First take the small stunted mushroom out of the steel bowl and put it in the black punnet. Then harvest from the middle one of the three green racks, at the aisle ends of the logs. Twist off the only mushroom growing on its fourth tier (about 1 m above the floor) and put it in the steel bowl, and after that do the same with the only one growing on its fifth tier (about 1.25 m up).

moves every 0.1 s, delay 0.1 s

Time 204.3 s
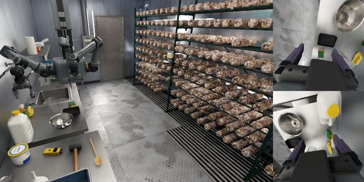C524 R275641529500600500410500457094e224560584 L355647599500600500410500457094e404544653

hold
B500501498
B498504493
B497508486
B495512479
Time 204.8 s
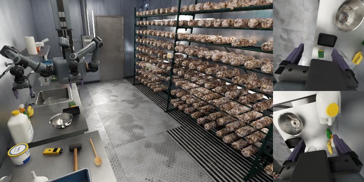C524 R273641532500600500409500459094e224560588 L355647599500600500409500459094e405544652

B494516472
B493520466
B492524460
B491528454
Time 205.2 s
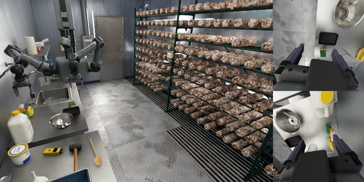C524 R266641543500600500405500469094e223560604 L354647602500600500405500469094e409544649

B489531448
B488533443
B488536438
B488539433
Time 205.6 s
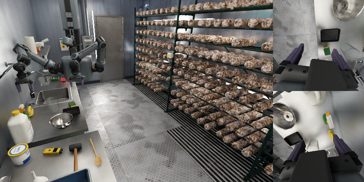C524 R256641564500600500401500486094e224560631 L353647607500600500401500486094e416544644

B487542429
B486544426
B486545424
B485547421
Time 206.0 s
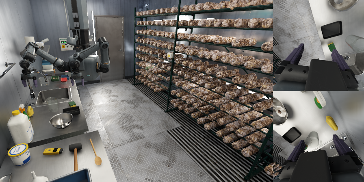C524 R250641593500600500400500508094e233560666 L354647613500600500400500508094e423544635

B485548419
B485549418
B485549417
B485549417
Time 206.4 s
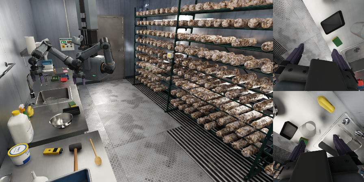C524 R250641626500600500406500533094e253560701 L356647620500600500406500533094e428544623

B485549418
B485548419
B486547421
B486545423
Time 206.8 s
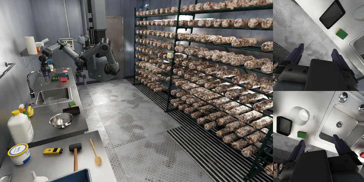C524 R259641658500600500417500555094e280560730 L360647625500600500417500556094e430544611

B486544426
B487542429
B488539434
B488536438
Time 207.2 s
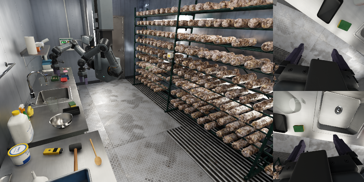C524 R273641683500600500431500572094e309560749 L364647629500600500431500572094e430544600

B488533443
B489531448
B491528453
B492524459
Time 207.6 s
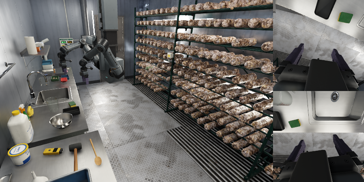C524 R287641700500600500444500583094e333560759 L368647632500600500444500583094e428544592

B493520466
B494516472
B496512478
B497508485
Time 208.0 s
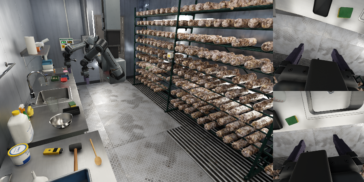C524 R295641708500600500451500587094e347560762 L370647633500600500452500587094e426544588

B498504493
hold
hold
hold
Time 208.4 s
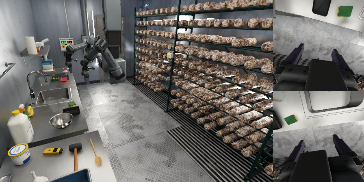C524 R296641709500600500453500588094e349560763 L370647633500600500453500588094e426544587

hold
hold
hold
L499501502501499500500
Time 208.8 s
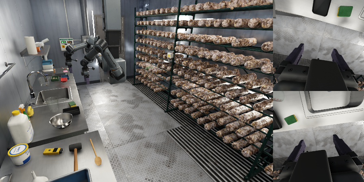C524 R296641709500600500453500588094e349560763 L370647633500600500453500588094e426544587

L498502504502498501500
L496503507503497502500
L495505511504495503500
L493505514506493503500e490510490
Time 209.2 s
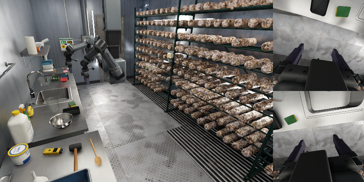C524 R296641709500600500453500588094e349560763 L368648636497600504448495585094e424546585

L492506517507492503500e487513487
L490506521509491504500e486514486
L489505524511488504500e486516485
L488503526513486504500e486519483
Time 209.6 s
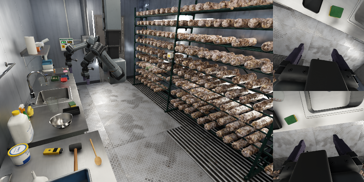C524 R296641709500600500453500588094e349560763 L364651645490598517437481575094e418552579

L487502528515484504500e485522481
L486499530517482503500e484525480
L485496531520480502500e485529479
L484493531522478500500e485532479
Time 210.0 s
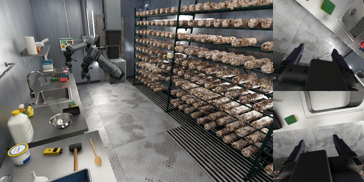C524 R296641709500600500453500588094e349560763 L358650658478590537421461547094e411563571

L482489529524476499500e486534479
L480484527527474497500e487537479
L479481523529472495500e489541478
L476478517531470494500e491544480
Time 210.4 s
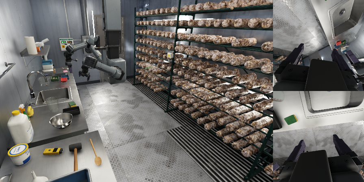C524 R296641709500600500453500588094e349560763 L349644670462572558410456496094e405579562

L474476510533469492500e494546480
L472474502535469490500e496547482
L470474493537468488500e499548483
L468476484539467486500e502549485
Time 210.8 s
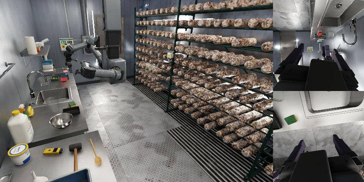C524 R296641709500600500453500588094e349560763 L336632671440545566423488437094e404600554

L468480474540468486500e506550486
L469483464541467486500e509551488
L471489455542467486500e513550490
L474496447542467487500e516548492
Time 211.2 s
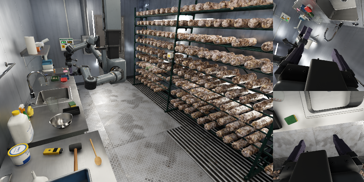C524 R296641709500600500453500588094e348560763 L323625655417523550465549420094e408621549

L477502440542467488500e519545493
L482509436541467489500e520543495
L489516433540467490500e522541497
L495522431539467492500e524539498
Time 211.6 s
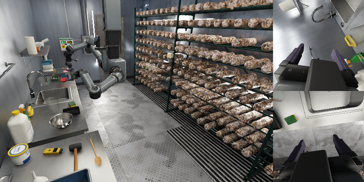C524 R296641709500600500453500588094e349560763 L315629627403517516510592461094e417640546

L501526431537467494500
L508530432534468496500
L514532435531468497500e527527501
L519533438528468498500e525524502
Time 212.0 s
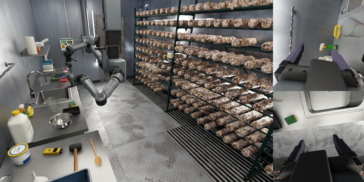C524 R297641709500600500453500588094e349560763 L319642596406525478520595522094e429655547

L523533443525469500500e525520502
L527533448523471501500e524518502
L530531454520472501500e523516503
L530528460516474502500e521513503
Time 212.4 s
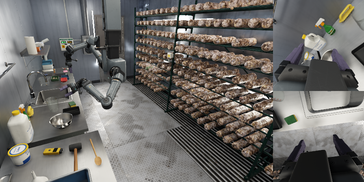C524 R296641709500600500453500588094e349560763 L331656573422537450500581559094e441663548

L530526466513476502500
L529521470511478502500
L526519475509481502500e516508503
L523516479507484502500e513507503
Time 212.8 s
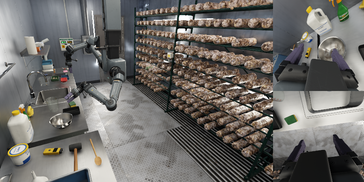C524 R296641709500600500453500588094e349560763 L344667559440545434476569569094e449667549

L520513484505486502500e511505503
L517509488504489502500
L512507492503492501500
L507504495
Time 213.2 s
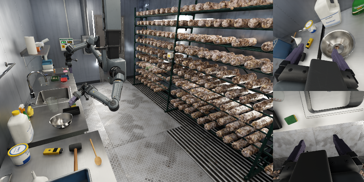C524 R296641709500600500453500588094e349560763 L352671554451548428462563568094e453669550

L502502498500498500500
L501500499500499500500
hold
hold
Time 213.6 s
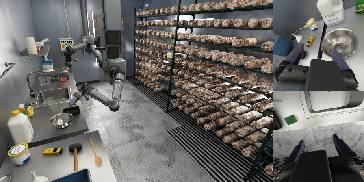C524 R296641709500600500453500588094e349560763 L353672553452548427461563567094e454669550

L498502500502499500460
L496505499504498499460
L494509499507496498460
L492511498510495498500
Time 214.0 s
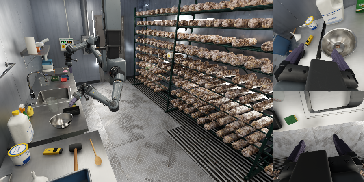C524 R297641709500600500453500588094e349560763 L351674552455554428459559570089e452673554

L489515498512493498460
L487517497514492497470
L486518497516491496500
L487519497516491496500
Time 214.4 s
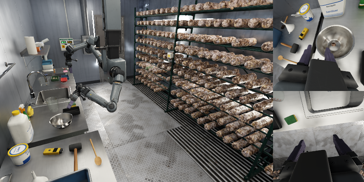C524 R296641709500600500453500588094e349560763 L346681551466570438453545576044e442684567

L487519497516491497500
L487518498516491497500
L487517498516491497500
L486517498516491497500
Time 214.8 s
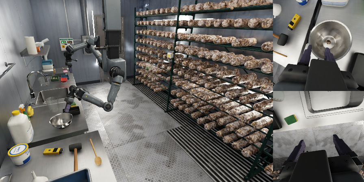C524 R296641709500600500453500588094e349560763 L340690550477586454444527578044e431688579

L486518498515491496500
L486519499515491496500
L487523499516491497500
L487529499515492497500
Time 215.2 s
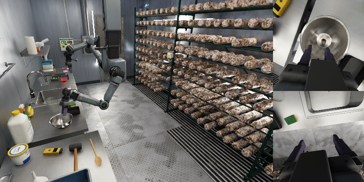C524 R296641709500600500453500588094e349560763 L334699549487596474434512575044e419686587

L489534499513493497500
L491537498511494498500
L493537498508495499500
L494534498505497499500
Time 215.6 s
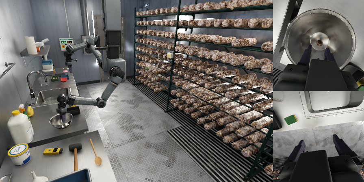C524 R296641709500600500453500588094e349560763 L329715549492599490428501569044e413684591

L496527498503498500500
L498520498501499500500
L500514499
L500509499
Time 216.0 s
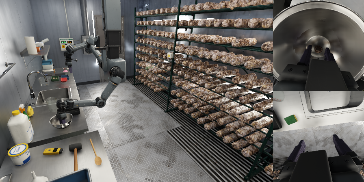C524 R296641709500600500453500588094e349560763 L328724548493600493427500568044e412684592

hold
hold
hold
L500500500500500500497
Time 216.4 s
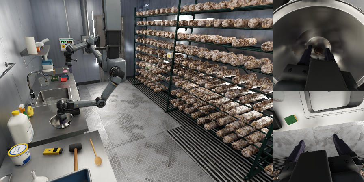C524 R296641709500600500453500588094e349560763 L328725548493599493427500568044e412684592

L500500500500500500496
hold
hold
L500500500500500500497
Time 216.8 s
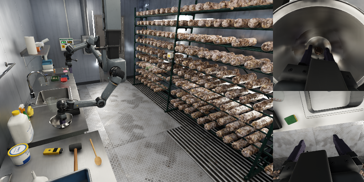C524 R296641709500600500453500588094e349560763 L328725548493599493427500568040e412684592

hold
L500500500500500500497
hold
L500500500500500500497
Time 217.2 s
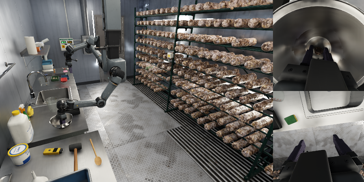C524 R296641709500600500453500588094e349560763 L328725548493599493427500568035e412684592

hold
L500500500500500500497
hold
L500500500500500500497
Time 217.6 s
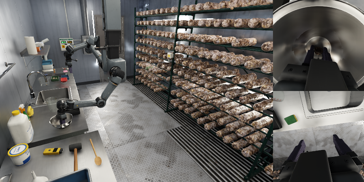C524 R296641709500600500453500588094e349560763 L328725548493599493427500568029e412684592

hold
hold
L500500500500500500497
hold
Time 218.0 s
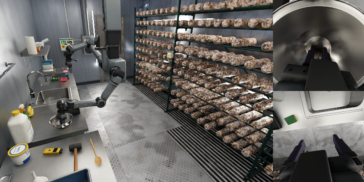C524 R296641709500600500453500588094e349560763 L328725548493599493427500568026e412684592

hold
L500497500
L500493500499501501500
L499486500498502502500
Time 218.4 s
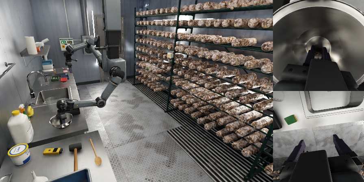C524 R296641709500600500453500588094e349560763 L328724548492599492427500568025e413684592

L500478502497503503500
L499469505496504505500
L499463508494505507500
L500463514493506508500
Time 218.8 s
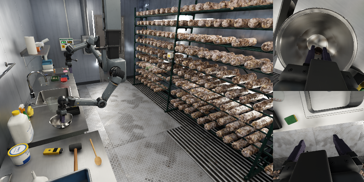C524 R296641709500600500453500588094e349560763 L328711550484598486431499573025e415686592

L502468523493506508500
L502477532494505507500
L503487539496504505500
L505495545497503503500
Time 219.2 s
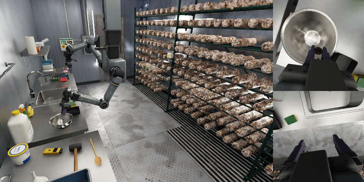C524 R296641709500600500453500588094e349560763 L329700563473594479437500578025e421691595

L506501550498502502500
L507504552499501502500
L507505552499501502500
L506505551
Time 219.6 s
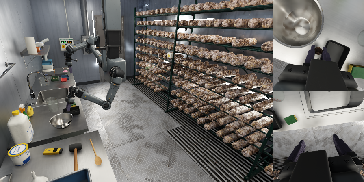C524 R296641709500600500453500588094e348560763 L331701586469592476439500579025e428694596

L506504550499501501500
L505503546499502502500
L505503539
L504502530
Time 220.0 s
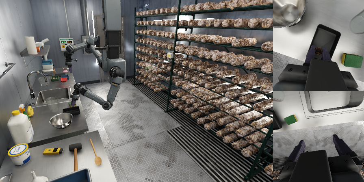C524 R297641709500600500453500588094e348560763 L334703606467591475440500580025e429694596

L502501520500501500500
L501501511
L501501503500500500500
hold
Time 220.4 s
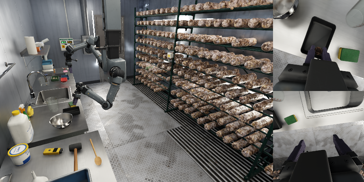C524 R296641709500600500453500588094e349560763 L334703612467591475441500581025e428694596

L500500500
hold
L498502499501500499500
L497504497502500498500
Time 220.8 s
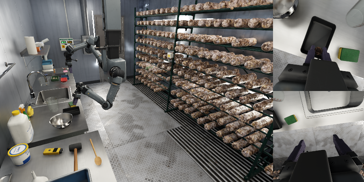C524 R297641709500600500453500588094e349560763 L334704612467591476441500581025e428694596

L494509495503500496500
L491514493505500493500
L488520491507500490500
L486524489508500488500
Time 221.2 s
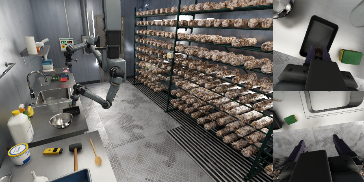C524 R297641709500600500453500588094e349560763 L330710609477596483441500581025e425694604

L487525489508500489500
L490524492507500492500
L494522495504500494500
L497519497502500497500
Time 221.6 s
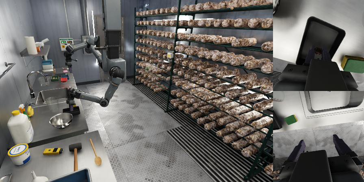C524 R296641709500600500453500588094e349560763 L326721605491599493441500581025e418692610

L498513498
L500509500
L500505500
hold
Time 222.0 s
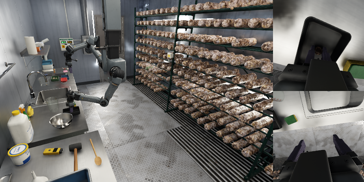C524 R297641709500600500453500588094e349560763 L325725605491599494441500581025e418692611

hold
hold
L500500500500500500520
hold
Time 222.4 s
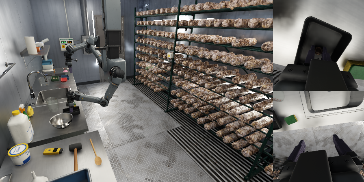C524 R296641709500600500453500588094e349560763 L325725605491599494441500581025e418692611

hold
hold
hold
hold
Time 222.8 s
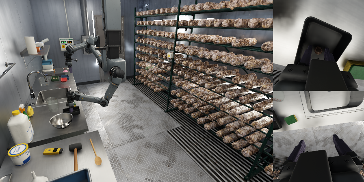C524 R296641709500600500453500588094e349560763 L325725604491599494441500581045e418692611

L500498500
L500493500499499500500
L500486499498497501500
L500478496497496502500
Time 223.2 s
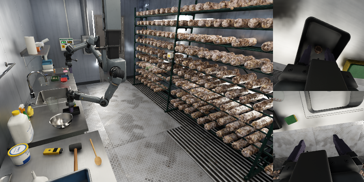C524 R296641709500600500453500588094e349560763 L325722604490599492439500579045e418692610

L500470491494494503500
L500463486492492504500
L499462478491490505500
L499467469490488506500
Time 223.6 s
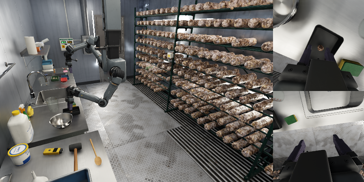C524 R296641709500600500453500588094e349560763 L325707598486597480430505571045e416689601

L498474459488487506500
L498481451488487506500
L498486447489488506500
L500490445489488506500
